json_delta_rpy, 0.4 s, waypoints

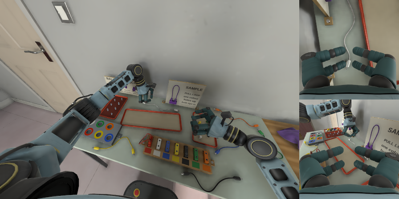R 431 -105 141, 48 86 -18, 87 -49 0, 21, tips 19 -18 109, 19 19 109, -19 18 109, -19 -18 109. L 576 124 41, -5 -37 -93, -99 13 0, 13, tips 19 14 109, 19 -15 109, -19 -15 109, -19 15 109. Base. Camera 131 18 515, 69 16 -71, 22 -97 0

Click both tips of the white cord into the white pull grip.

{"right": {"position": {"x": -0.2, "y": 0.4, "z": -0.1}, "thumb": {"thumb_x": 0.0, "thumb_y": -0.1, "thumb_z": 0.0}, "index": {"index_x": 0.0, "index_y": 0.1, "index_z": -0.1}, "middle": {"middle_x": 0.0, "middle_y": -0.1, "middle_z": 0.0}, "ring": {"ring_x": 0.0, "ring_y": 0.1, "ring_z": 0.1}}, "left": {"position": {"x": -0.5, "y": -1.4, "z": -35.4}, "grip": 0.12, "thumb": {"thumb_x": 0.0, "thumb_y": -0.4, "thumb_z": -0.2}, "index": {"index_x": 0.0, "index_y": -0.2, "index_z": 0.1}, "middle": {"middle_x": 0.0, "middle_y": 0.4, "middle_z": 0.3}, "ring": {"ring_x": 0.0, "ring_y": 0.5, "ring_z": 0.1}}, "base": {"forward": -0.3, "left": 0.0, "turn_left": 0.0}}
